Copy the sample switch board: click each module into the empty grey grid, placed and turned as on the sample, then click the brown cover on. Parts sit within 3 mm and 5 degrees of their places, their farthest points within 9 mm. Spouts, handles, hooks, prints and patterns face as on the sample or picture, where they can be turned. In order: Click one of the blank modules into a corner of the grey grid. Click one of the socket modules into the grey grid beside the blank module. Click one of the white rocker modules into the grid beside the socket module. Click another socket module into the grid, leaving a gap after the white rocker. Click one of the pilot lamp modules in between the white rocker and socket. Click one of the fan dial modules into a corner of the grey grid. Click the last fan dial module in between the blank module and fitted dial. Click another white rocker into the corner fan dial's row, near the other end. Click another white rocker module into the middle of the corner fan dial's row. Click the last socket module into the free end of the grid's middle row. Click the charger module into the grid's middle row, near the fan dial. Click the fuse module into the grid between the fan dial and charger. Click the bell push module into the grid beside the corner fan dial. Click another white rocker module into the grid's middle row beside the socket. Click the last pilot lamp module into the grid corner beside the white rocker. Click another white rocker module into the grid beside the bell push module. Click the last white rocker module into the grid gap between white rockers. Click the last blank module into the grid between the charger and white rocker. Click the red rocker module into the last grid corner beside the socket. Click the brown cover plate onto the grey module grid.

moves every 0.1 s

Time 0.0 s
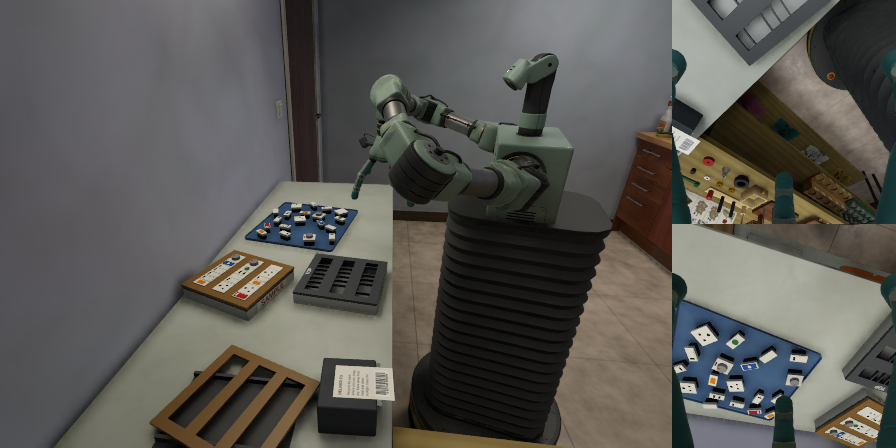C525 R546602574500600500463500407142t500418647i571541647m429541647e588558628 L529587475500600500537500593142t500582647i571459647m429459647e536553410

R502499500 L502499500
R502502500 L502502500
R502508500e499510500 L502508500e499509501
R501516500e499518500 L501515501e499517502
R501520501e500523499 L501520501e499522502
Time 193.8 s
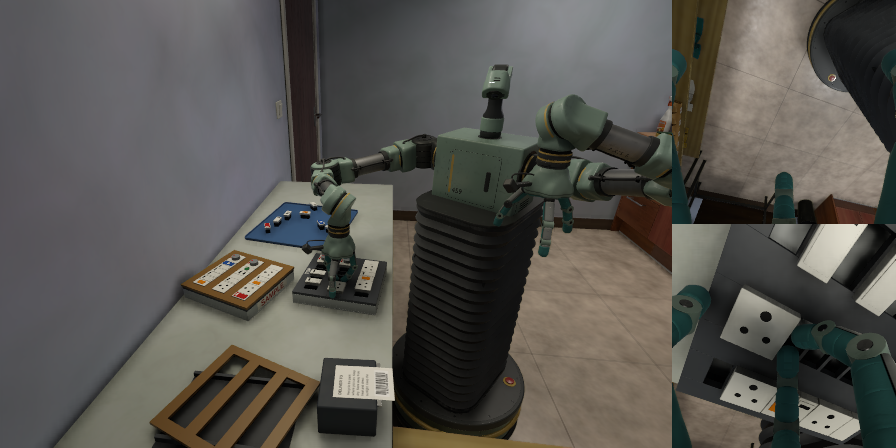C525 R497654475499600498526503597050t500431646i511510644m489510645e488597546 L604594430500600500431500572142t500582647i571459647m429459647e667560410

Rt500501500i503500501m497500501
Rt500510501i501498502m500498501
Rt500513502i498497502m501496502
Ri498497502
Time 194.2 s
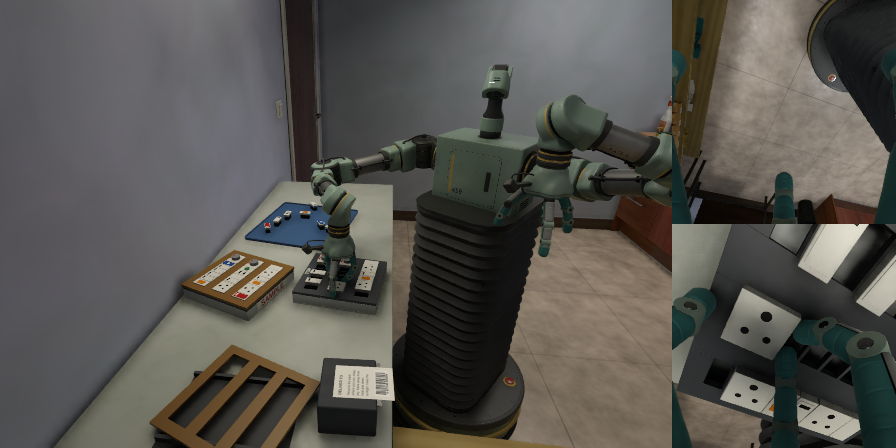C525 R497654475499600498526502597046t500439647i513509646m487509647e489597546 L604594430500600500431500572142t500582647i571459647m429459647e667560410

Rt500504500
Ri499497501m502496500
Ri499496500m503495499
Ri498495499m504494498
Ri498495498m504493497
R500500500500500500500i498496497
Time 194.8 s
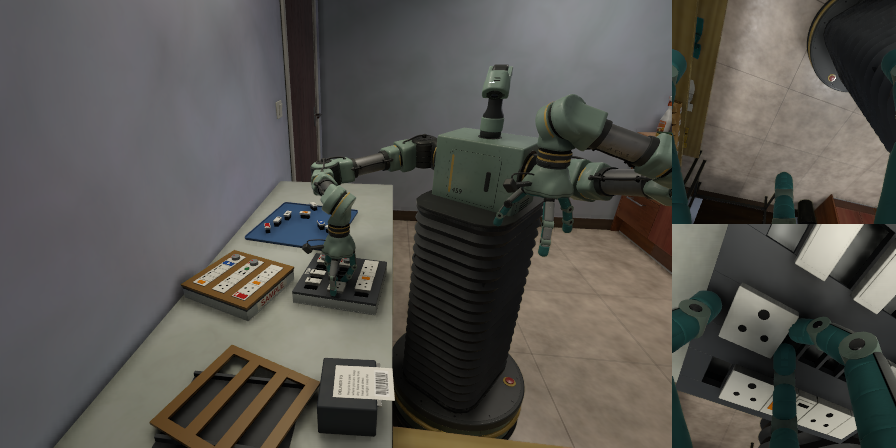C525 R497654475499600498526502597041t500442647i512506647m489507647e488597546 L605594430500600500431500572142t500582647i571459647m429459647e667560410

R500497500i499498497m503493496
R500493501i499499497
R500487501i500501498m502494496
R500483500i500502500m500497498
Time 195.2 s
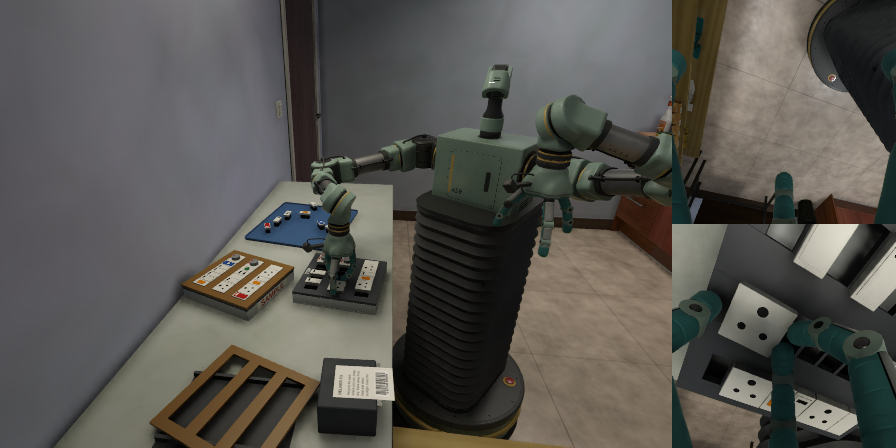C525 R497652476499600498526502597038t500442647i511506644m490504644e488596546 L604594430500600500431500572142t500582647i571459647m429459647e667560410

R499484496501500500500i501503502m499500500
R497489490502499499500i501501502m497502502
R497494489m498504503
Ri500499501
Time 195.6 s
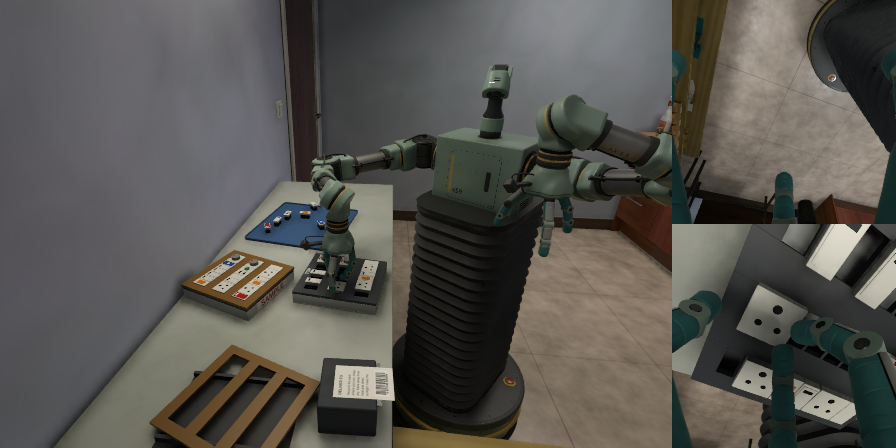C525 R497649472500600500525500597042t500442647i512507646m488506646e489593543 L605594430500600500431500572142t500582647i571459647m429459647e667560410

R499498497
R500499500
hold
hold
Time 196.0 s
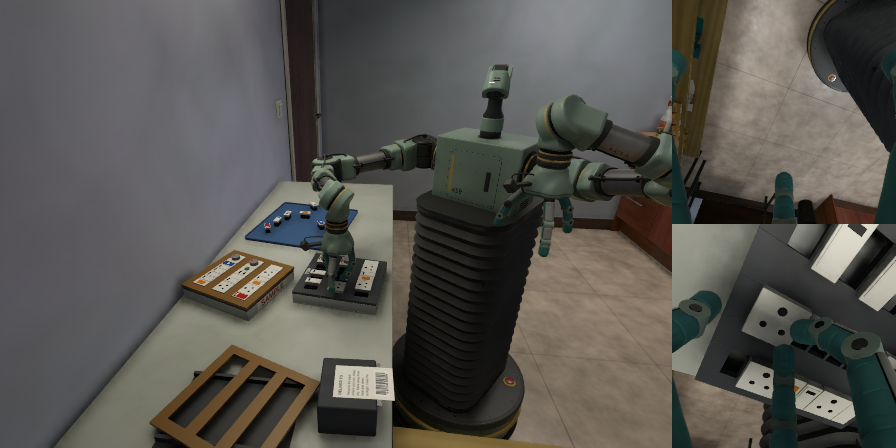C525 R496649472500600500525500597042t500442647i512507647m488507647e489592542 L605594430500600500431500572142t500582647i571459647m429459647e667560410

hold
hold
R500499502
hold
R500499503
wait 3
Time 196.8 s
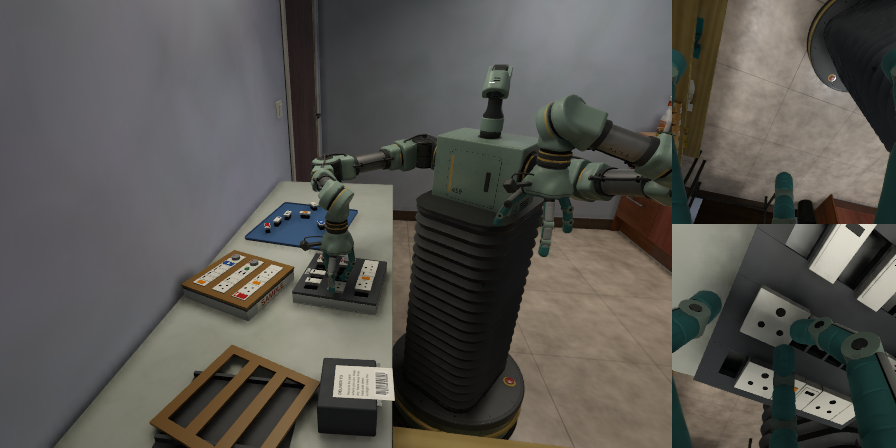C525 R496649472500600500525500597042t500442647i512507647m488507647e489593542 L605594430500600500431500572142t500582647i571459647m429459647e667560410

R500499501t500513500i495497500m505497500
Rt500519501
Rt500518501
Rt500516500
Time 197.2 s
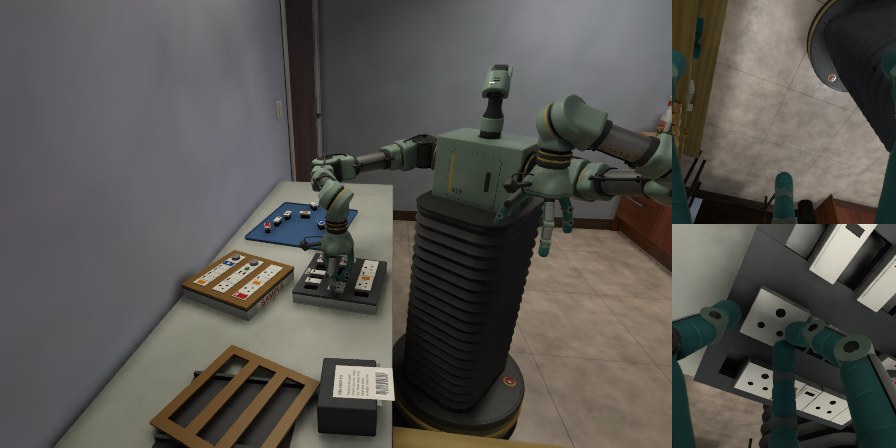C525 R496649472500600500525500597024t500459648i508505647m492505647e489593542 L605594430500600500431500572142t500582647i571459647m429459647e667560410

Rt500516499
Rt500513499
hold
hold
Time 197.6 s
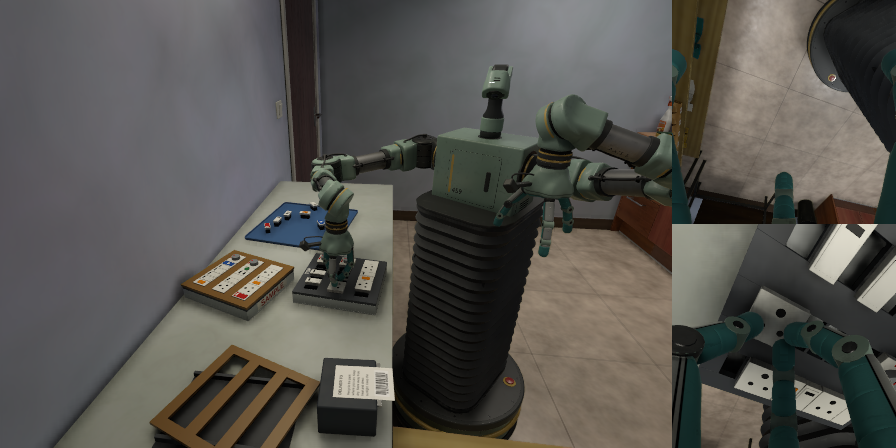C525 R496649472500600500525500597013t500475647i507504647m492504647e489593542 L605594430500600500431500572142t500582647i571459647m429459647e667560410

hold
R501503501
R501507501
R501512501
R501515501
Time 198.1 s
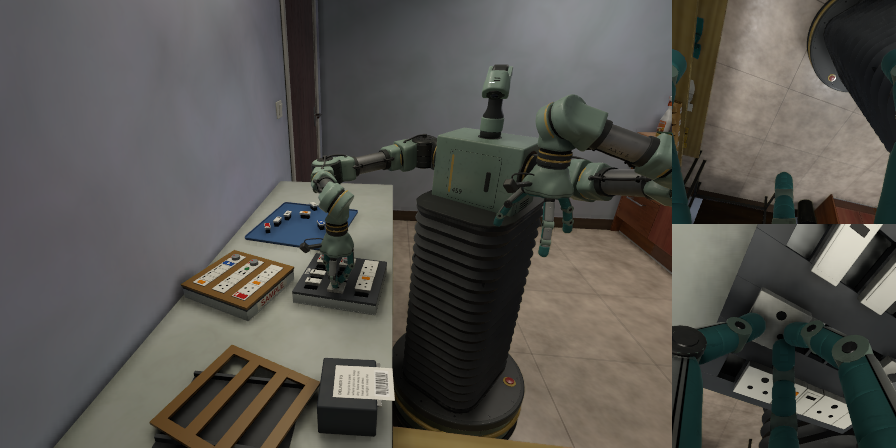C525 R496651472500600500525500597012t500475647i507504647m492504647e490594542 L605594430500600500431500572142t500582647i571459647m429459647e667560410

R501520502e503519498
R501527503m501500500e503522499
R501529503i498499500m502499500
hold
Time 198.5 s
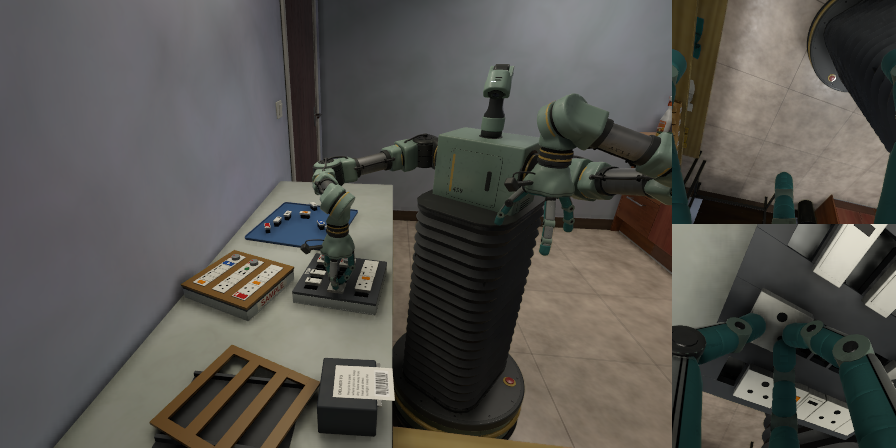C525 R497652472499600498525502597011t500476646i507503646m493504646e490596543 L605594431500600500431500572142t500582647i571459647m429459647e667560410

Rm500499501
Rt500500501
hold
hold
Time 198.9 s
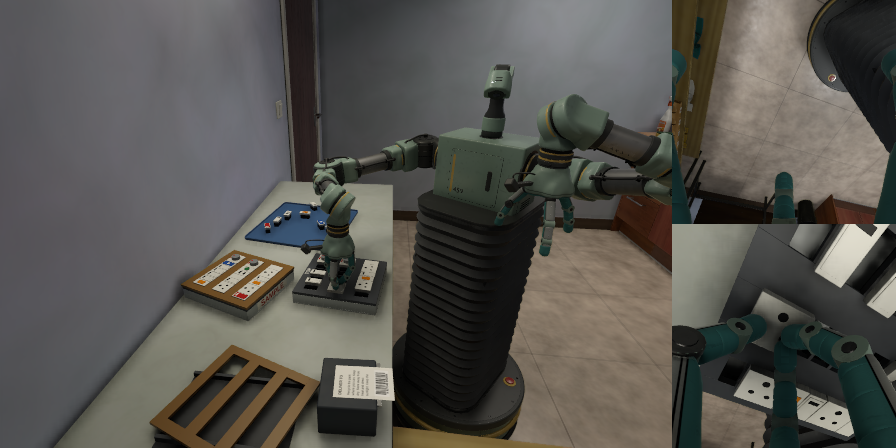C525 R497652472499600498525503597010t500477646i506503645m493505645e490596542 L605594430500600500431500572142t500582647i571459647m429459647e666560410

R500514504
R500500505
R498484511
R495471520t500499501
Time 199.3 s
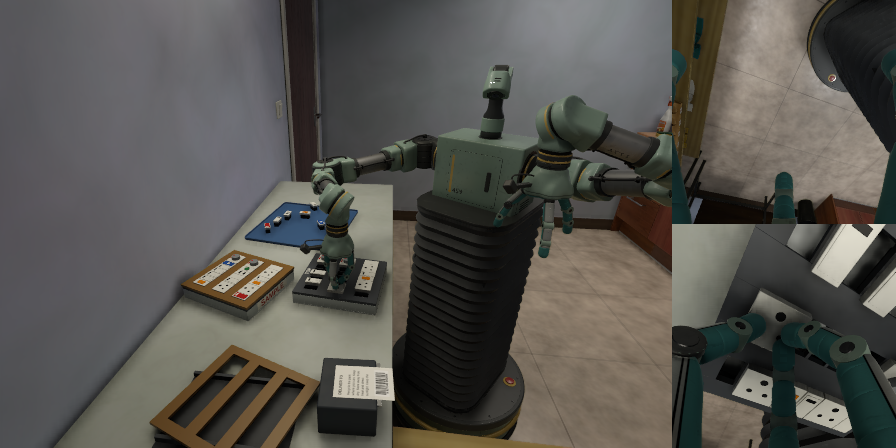C525 R496651473500600500525500597011t500476647i507503647m492504647e490595543 L604594429500600501430500572142t500582647i571459647m429459647e666560410

R489467537
R486472553
R482485565500499500500
R479493569
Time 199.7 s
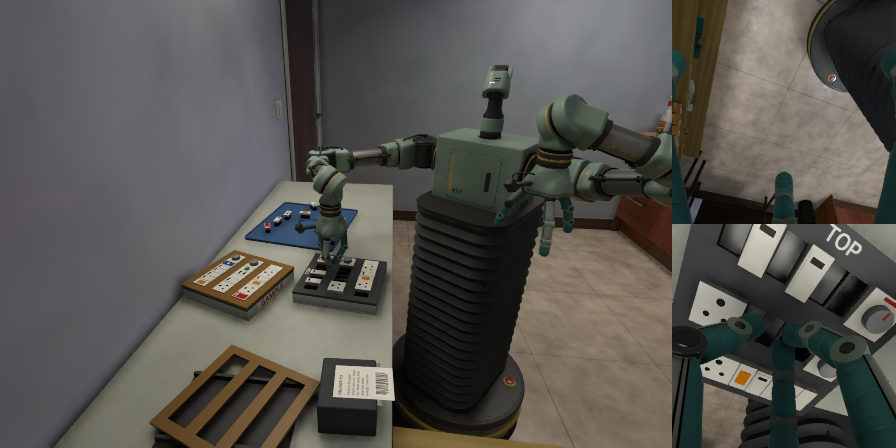C525 R491643489499600500525501597011t500475647i507503647m492504647e485589556 L605594430500600500431500572142t500582647i571459647m429459647e667560410

R477498569
R477499569
R478499569500499500500
R479499569
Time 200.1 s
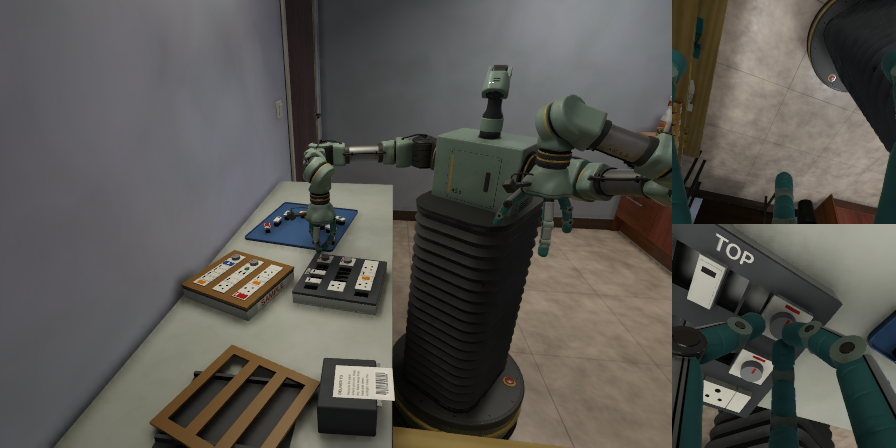C525 R483643510500600500524501597011t500475647i507503647m492504647e484588578 L604594430500600500431500572142t500582647i571459647m429459647e667560410

R479499570
R478499569501499500500
R478499569
R478499569
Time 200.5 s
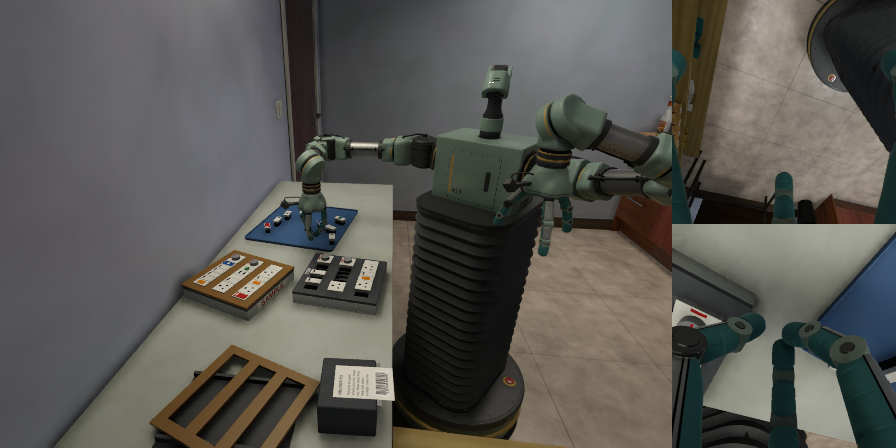C525 R475643532500600500523500597011t500475647i507503647m492504647e487587599 L604594430500600500431500572142t500582647i571459647m429459647e667560410

R478499569500499500500
R478498569
R479498569500499500500
R479498569
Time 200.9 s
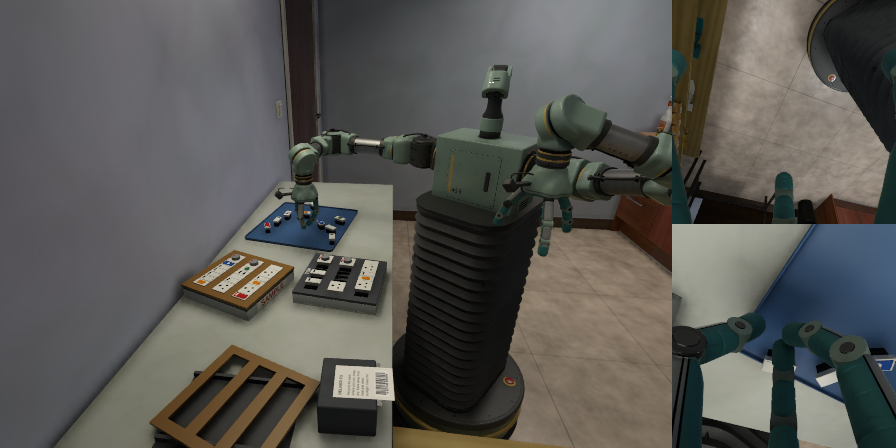C525 R468643554500600500522500598011t500475647i507503647m492504647e494586617 L604594430500600500431500572142t500582647i571459647m429459647e667560410

R479499569501499500500
R478499569
R478499569501499500500
R479499569
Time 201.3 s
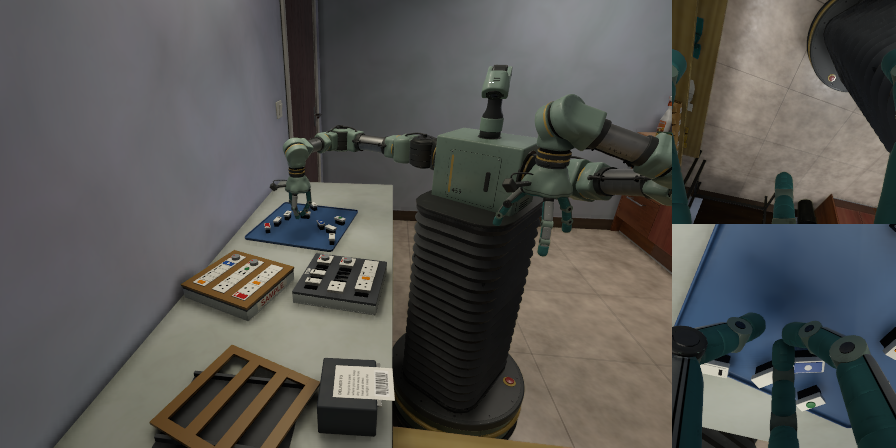C525 R460643575500600500521500598011t500475647i507503647m492504647e502586630 L604594430500600500431500572142t500582647i571459647m429459647e667560410

R479498569500499500500
R479498569
R479498569500499501500
R479500568
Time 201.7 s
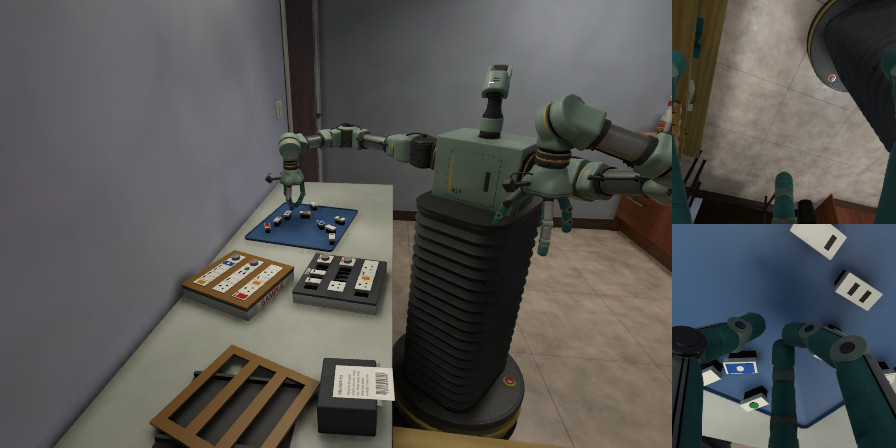C525 R452643597500600500520500598011t500475647i507503647m492504647e509585638 L604594430500600500431500572142t500582647i571459647m429459647e667560410

R480505566501499501500
R481511562
R486519548501499500500
R491522532
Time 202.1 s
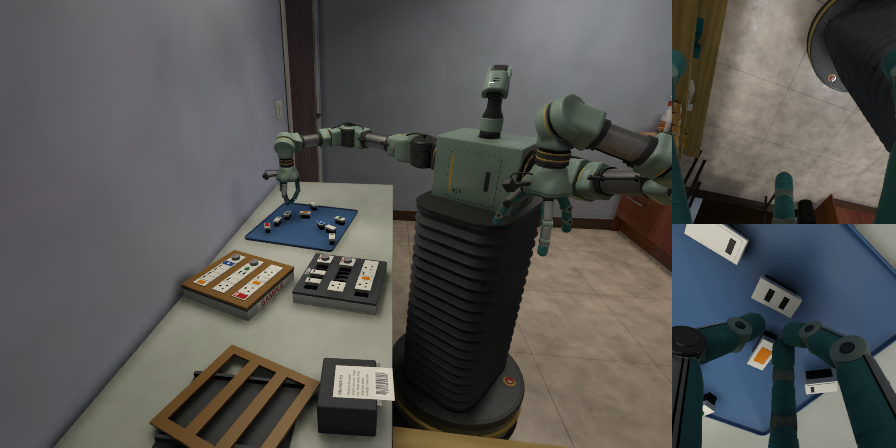C525 R446647616500600500519500598011t500475647i507503647m492504647e512585640 L604594430500600500431500572142t500582647i571459647m429459647e667560410

R497517515
R499509506
hold
hold
